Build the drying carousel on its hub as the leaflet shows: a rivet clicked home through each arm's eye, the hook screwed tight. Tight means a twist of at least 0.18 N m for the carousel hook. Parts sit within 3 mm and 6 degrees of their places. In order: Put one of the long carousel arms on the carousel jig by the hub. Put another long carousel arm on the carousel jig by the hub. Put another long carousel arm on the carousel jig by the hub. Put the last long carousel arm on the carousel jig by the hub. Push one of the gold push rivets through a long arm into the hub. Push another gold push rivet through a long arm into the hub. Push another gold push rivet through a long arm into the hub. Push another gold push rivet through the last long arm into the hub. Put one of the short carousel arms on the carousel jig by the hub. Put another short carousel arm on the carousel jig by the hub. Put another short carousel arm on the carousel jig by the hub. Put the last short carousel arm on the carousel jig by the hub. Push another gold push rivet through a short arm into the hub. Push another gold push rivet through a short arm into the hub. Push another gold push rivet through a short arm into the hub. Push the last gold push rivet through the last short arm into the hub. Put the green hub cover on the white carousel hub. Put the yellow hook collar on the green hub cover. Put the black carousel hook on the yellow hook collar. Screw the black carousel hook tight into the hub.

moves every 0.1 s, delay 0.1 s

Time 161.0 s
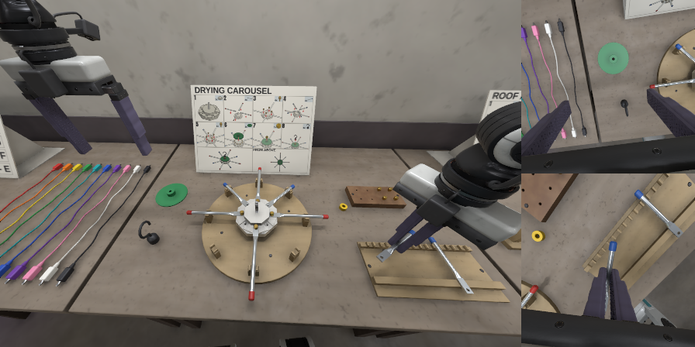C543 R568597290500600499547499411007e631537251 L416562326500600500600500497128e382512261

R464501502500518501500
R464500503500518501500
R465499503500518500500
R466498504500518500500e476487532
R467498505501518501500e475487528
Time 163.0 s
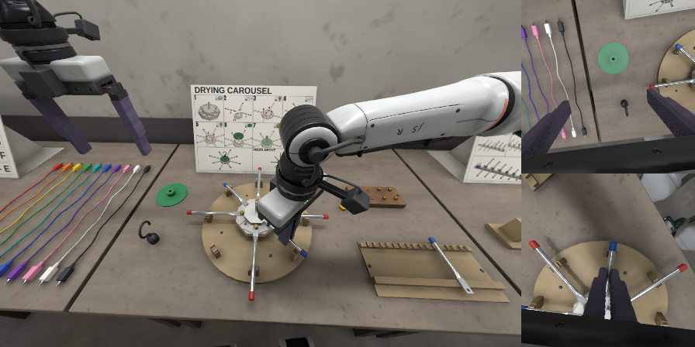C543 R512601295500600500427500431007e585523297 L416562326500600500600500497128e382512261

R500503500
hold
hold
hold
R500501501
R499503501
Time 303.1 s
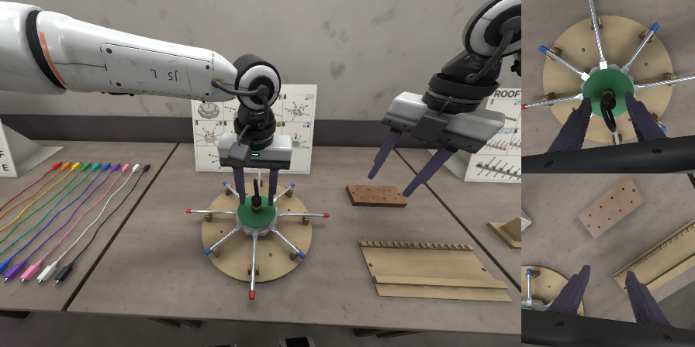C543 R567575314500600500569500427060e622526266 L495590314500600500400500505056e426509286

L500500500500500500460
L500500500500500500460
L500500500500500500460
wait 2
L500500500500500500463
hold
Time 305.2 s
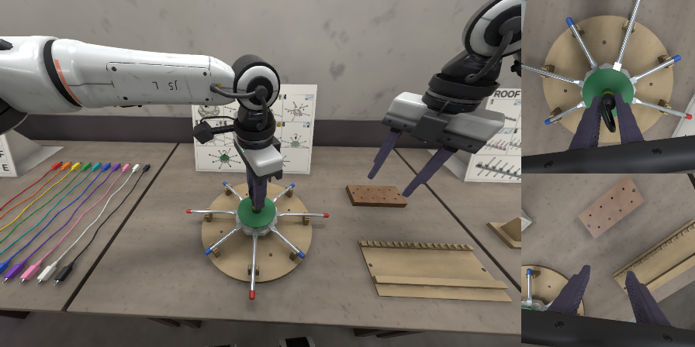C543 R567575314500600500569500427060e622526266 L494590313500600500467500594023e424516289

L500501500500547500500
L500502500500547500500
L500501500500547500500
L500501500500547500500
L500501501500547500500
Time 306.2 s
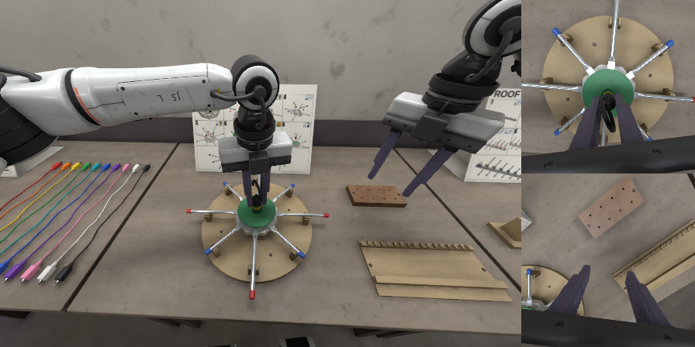C543 R567575314500600500569500427060e622526266 L494590313500600500599500513023e423526291

L500501500500511500500
hold
hold
L500501501500500500533
L500500501500496500500
L500500500500478500500
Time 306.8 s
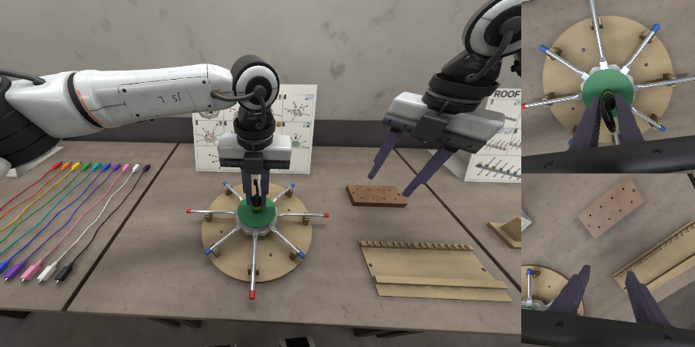C543 R567575314500600500569500427060e622526267 L494591314500600500600500495023e423527291

L500500500501459500500
L500500500501450500500
L500500500500448500500e500490498
L500500500500448500500
L500500500500448500500
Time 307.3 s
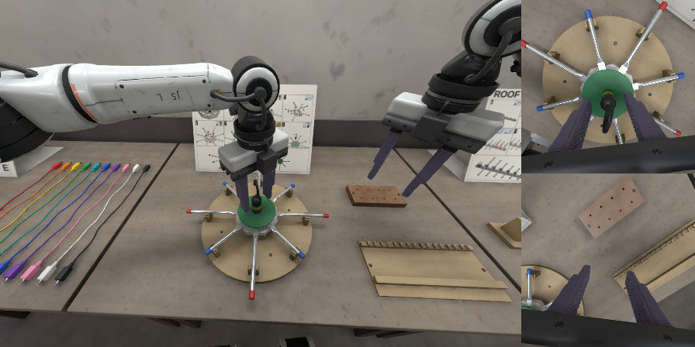C543 R567575314500600500569500427060e622526266 L494591313500600500572500569056e423524291

L500500501500448499500
L500500501500448499500
L500500500500449500500
L500500499500449500500e502489497
L500500499500448500500
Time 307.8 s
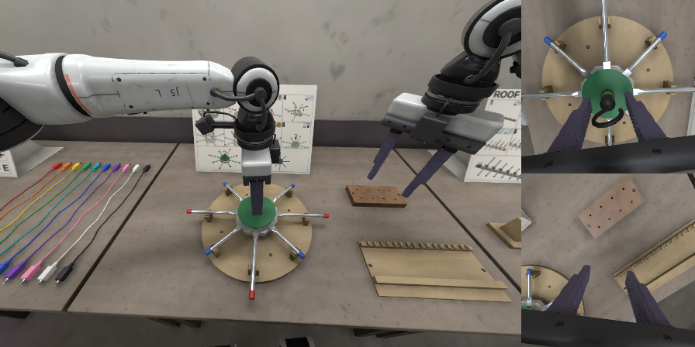C543 R567576314500600500569500427060e622526266 L494591313500600500483500599056e423521290

L500500500500448500500
L500500500500448500500
L500500501500449500500
L500500500500449500500
L500500500500452500500
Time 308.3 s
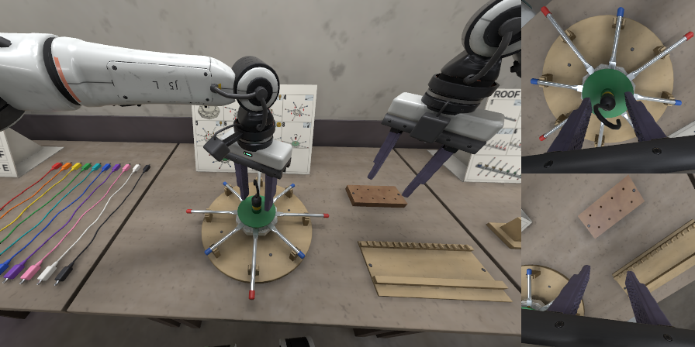C543 R567575314500600500569500427060e622526266 L495591314500600500409500541056e424516288

L501499500500470500500
L500500499500489500500
hold
L499500500500501500497
L500500501500501500500
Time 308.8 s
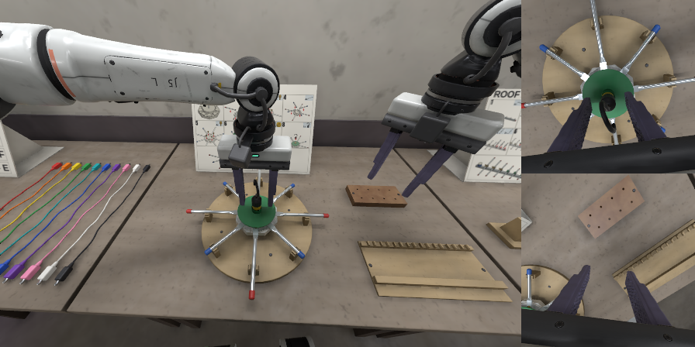C543 R567575314500600500569500427060e622526266 L495591314500600500400500505056e424513287

hold
hold
L500500500500500500497
hold
L500500500500500500497
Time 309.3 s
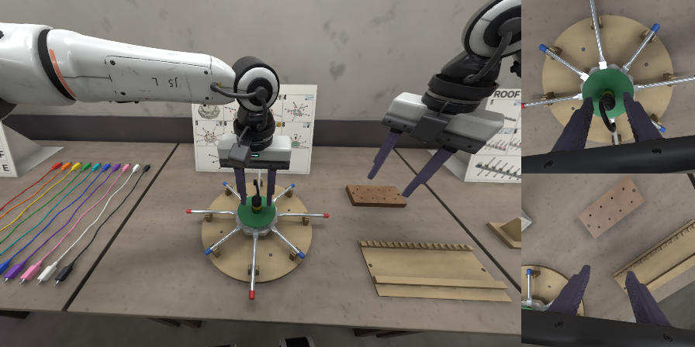C543 R567575314500600500569500427060e622526266 L495591314500600500400500505050e424513288

hold
L500500500500500500497
hold
L500500500500500500497
hold
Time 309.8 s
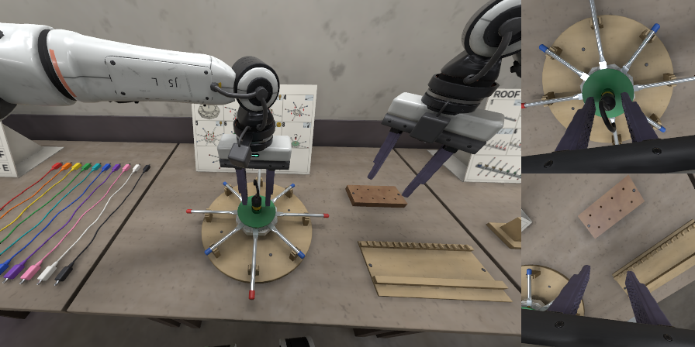C543 R567575314500600500569500427060e622526266 L495591314500600500400500505041e424513288

L500500500500500500497
hold
L500500500500500500497
hold
L500500500500500500497
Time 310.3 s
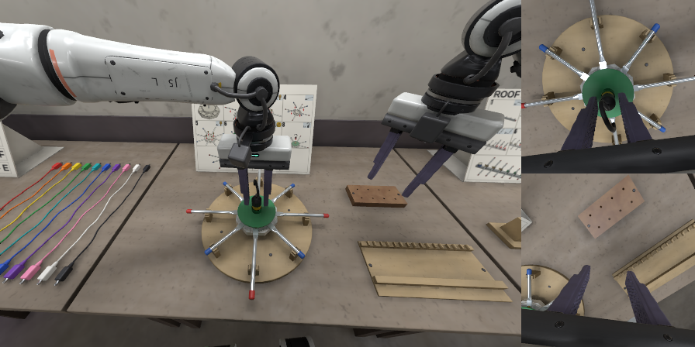C543 R567575314500600500569500427060e622526266 L495591314500600500400500505035e424513288

hold
L500500500500500500497
hold
L500500500500500500497
hold
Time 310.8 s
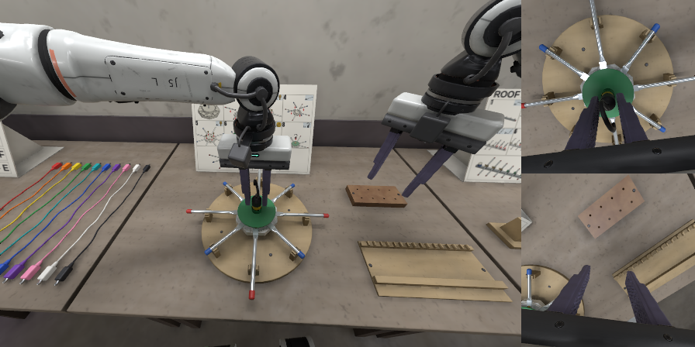C543 R567575314500600500569500427060e622526266 L495591314500600500400500505026e424513288

L500500500500500500497
hold
L500500500500500500497
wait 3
L500500500500509500500
L500501500500526500500
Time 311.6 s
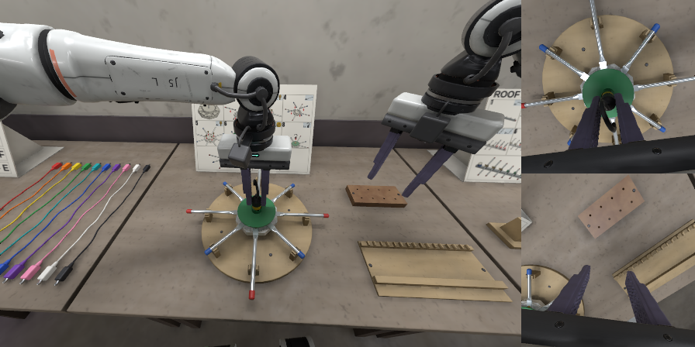C543 R567575314500600500569500427060e622526266 L495591314500600500400500507023e424513288

L500501500500538500500
L500502500500541500500
L500502500500541500500
L500501500500541500500
L500501500500542500500
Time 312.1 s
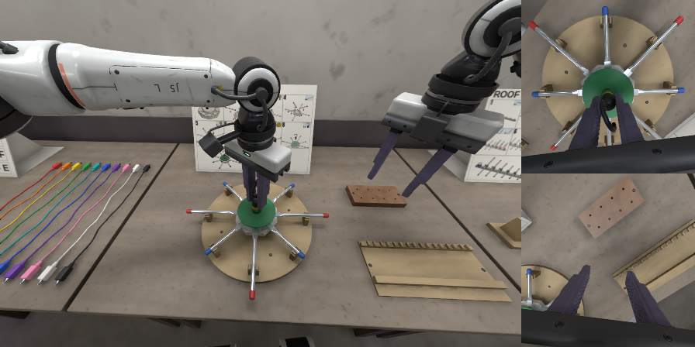C543 R567575314500600500569500427060e622526267 L495591313500600500429500570023e424517289

L499501500500542500500
L499502500500541500500
L499501500500541500500
L499501500500541500500
L500501500500541500500
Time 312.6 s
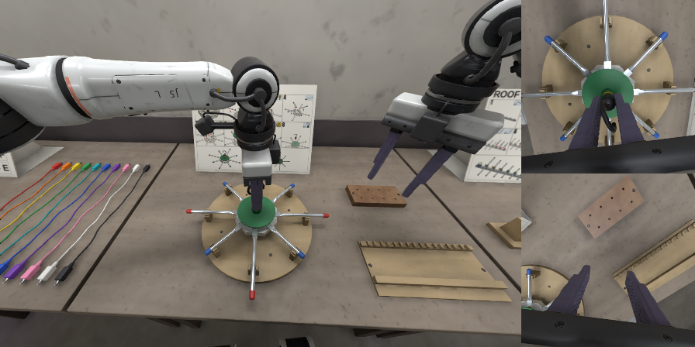C543 R567575314500600500569500427060e622526266 L494591313500600500499500600023e423522290

L500501501500541500500
L500501501500542500500
L499502501500542500500
L499501501500541500500
L500501501500541501500
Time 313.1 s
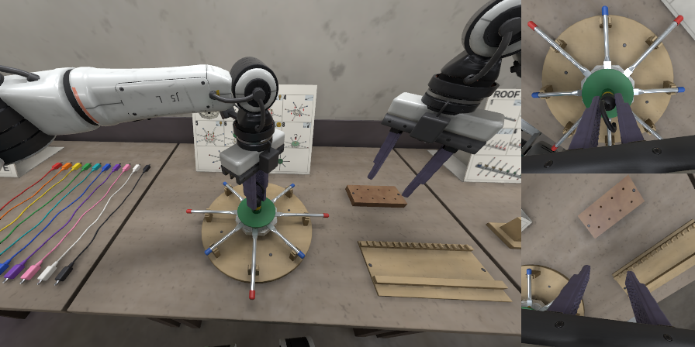C543 R567575314500600500569500427060e622526267 L494591313500600500565500576023e422525291

L500501501500541501500
L500501501500541500500
L500501500500541500500
L500501500500532500500
L500501500500516500500
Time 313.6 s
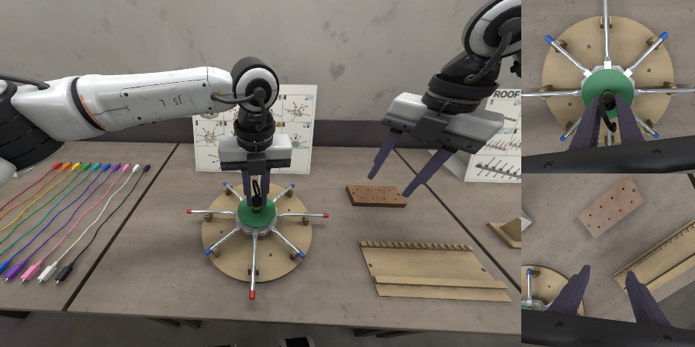C543 R567575314500600500569500427060e622526266 L494591314500600500600500503023e423528292

hold
hold
L500501501500499500533
L499501501500496500500
L499500501500478500500
L499500500500458500500
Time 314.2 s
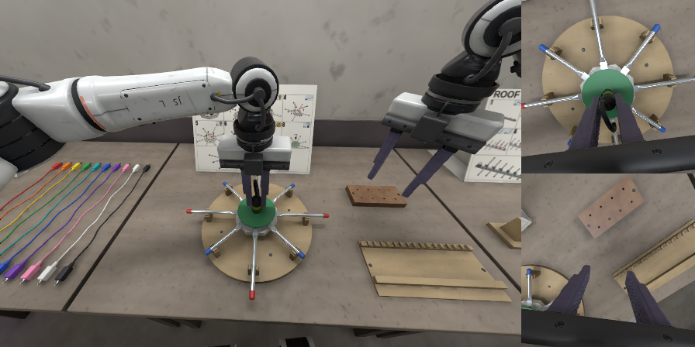C543 R567575314500600500569500427060e622526267 L494591314500600500600500497023e422529292

L500500500500449500500
L501499500500448500500
L501499500500449500500e501491498
L500500500500449500500
L500500500500448500500
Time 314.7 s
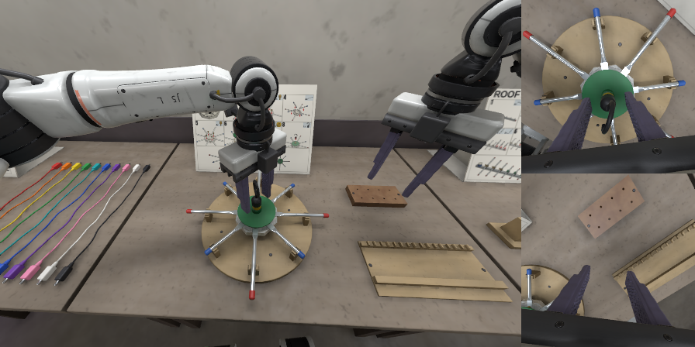C543 R567575314500600500569500427060e622526266 L494591313500600500565500576056e422526291

L500500500500448500500
L501500500500448500500
L501500500500448500500
L500500500500449500500
L500500500500449500500e500490497
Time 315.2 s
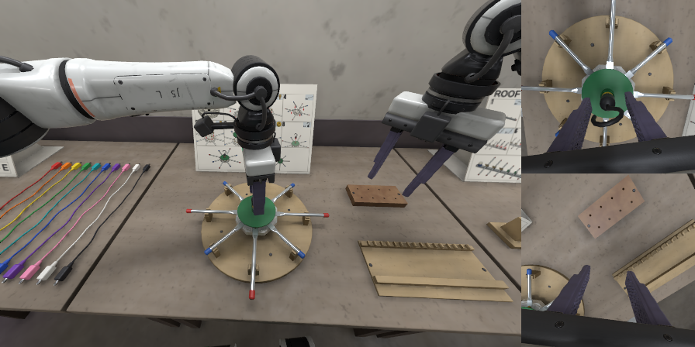C543 R567575314500600500569500427060e622526267 L494591313500600500482500598056e423522290

L500500500500448500500
L500500500500448500500
L500500500500448500500
L500500499500452500500
L500500500500471500500
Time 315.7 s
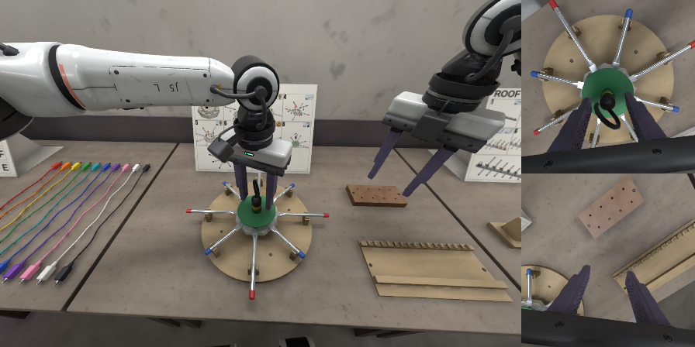C543 R567575314500600500569500427060e622526266 L495591314500600500405500531056e424517289

L501500500500490500500
L500500500
L500500500500500500497
hold
hold
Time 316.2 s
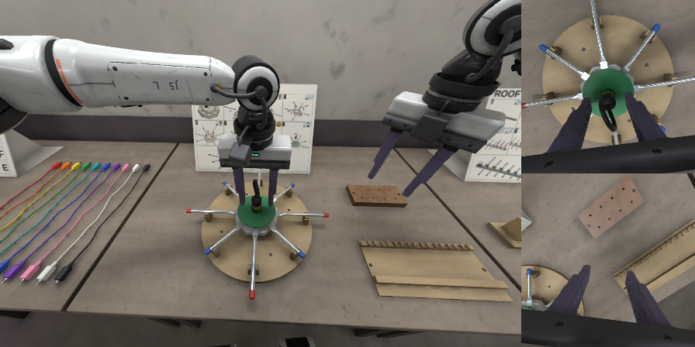C543 R567575314500600500569500427060e622526267 L495591314500600500400500505056e424516288

hold
L500500500500500500497
hold
L500500500500500500497
hold
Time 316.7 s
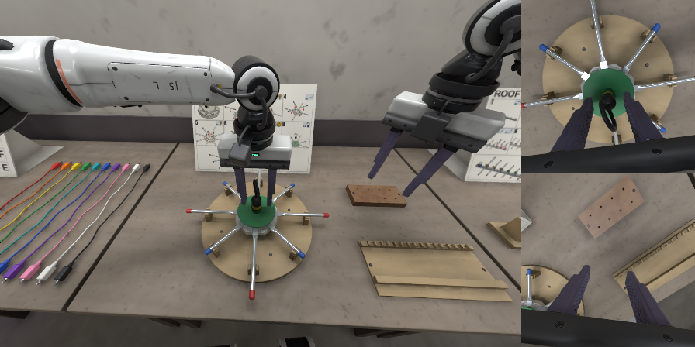C543 R567575314500600500569500427060e622526266 L495591314500600500400500505047e424516288

L500500500500500500497
hold
L500500500500500500497
hold
L500500500500500500497
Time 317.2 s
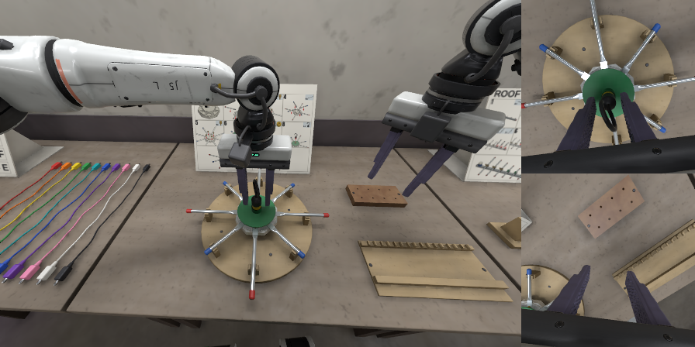C543 R567575314500600500569500427060e622526266 L495591314500600500400500505041e424516288

hold
L500500500500500500497
hold
L500500500500500500497
hold
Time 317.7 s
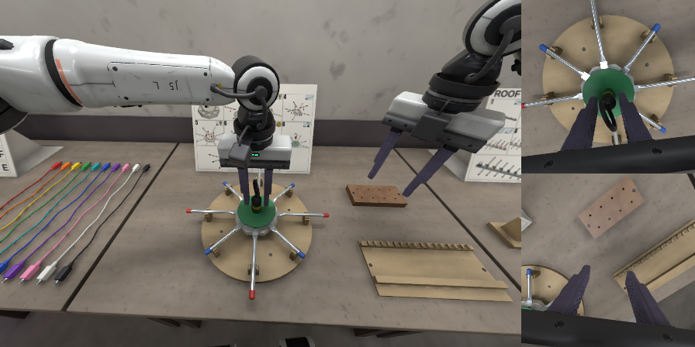C543 R567575314500600500569500427060e622526266 L495591314500600500400500505035e424516288

L500500500500500500497
hold
L500500500500500500497
hold
L500500500500500500497
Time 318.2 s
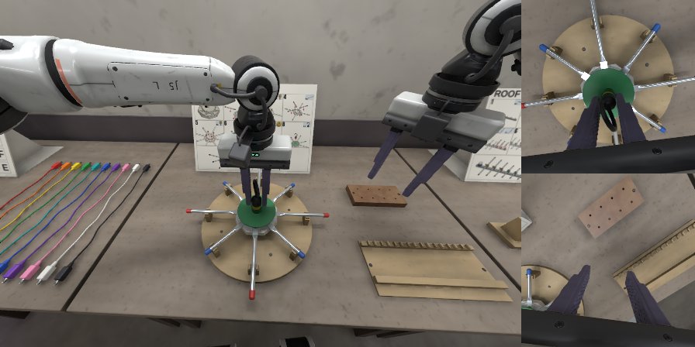C543 R567575314500600500569500427060e622526266 L495591314500600500400500505026e424516288

hold
L500500500500500500497
hold
L500500500500500500497
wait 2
L500500500500510500500
L500501500500527500500
L500502500500538500500
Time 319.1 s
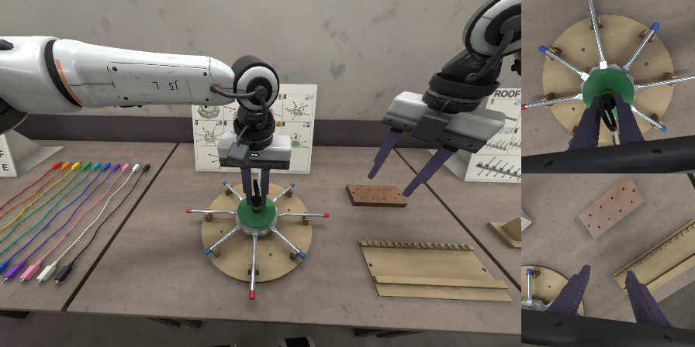C543 R567575314500600500569500427060e622526266 L495591314500600500401500511023e424517289

L500502500500541500500
L500502500500541500500
L500501500500541500500
L499501500500542500500
L499501500500542500500
